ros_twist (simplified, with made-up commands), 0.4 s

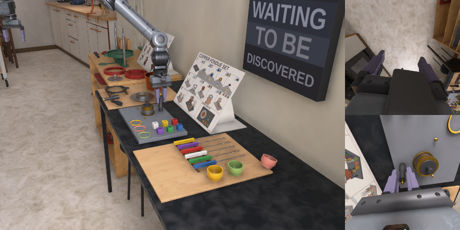R 131 -741 80, 0 0 -100, -77 64 0, 24. L 181 349 261, 0 0 -100, 50 -87 0, 94. Base. Camera -1086 -1457 633, 80 43 -41, 47 -88 1

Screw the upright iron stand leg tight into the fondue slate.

right_twist: {linear: {x: 0.001, y: -0.003, z: -0.001}, angular: {x: 0.00, y: 0.00, z: 1.89}}
right_gripper: {position: 0.024}
left_twist: {linear: {x: 0.000, y: 0.000, z: 0.000}, angular: {x: 0.00, y: 0.00, z: 0.00}}
left_gripper: {position: 0.094}
cmd_vel: {linear: {x: 0.000, y: 0.000}, angular: {z: 0.000}}
